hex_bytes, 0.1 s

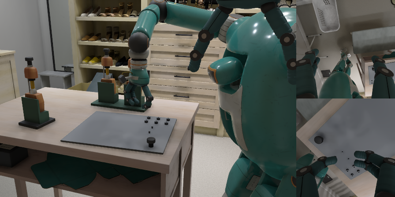R -32 345 968, 0 100 0, -65 0 76, 37, tips 0 -27 130, 12 26 130, -12 26 131. L 142 84 417, 1 100 0, -87 1 49, 126, tips 0 75 145, 12 -74 147, -12 -74 147. Base. Camera 466, 0 31 95, 100 0 0

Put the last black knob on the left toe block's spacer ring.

85371E8897FA7FD71EB54800800800800800800800800800800800800800800800000800800800800800800800800800800800800
